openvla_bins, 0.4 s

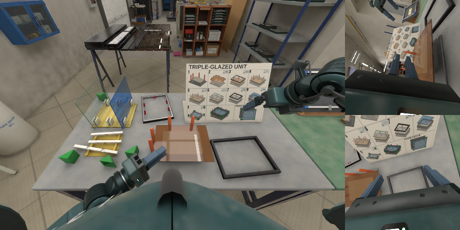R 328 -27 450, -1 23 97, 100 0 1, 110. L -35 126 421, 76 -47 46, 0 70 71, 16. Base. Head 0 45. Camera 549, 0 -71 -71

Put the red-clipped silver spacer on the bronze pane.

128 128 128 128 128 128 255 128 128 128 128 128 128 36 152 174 128 128 128
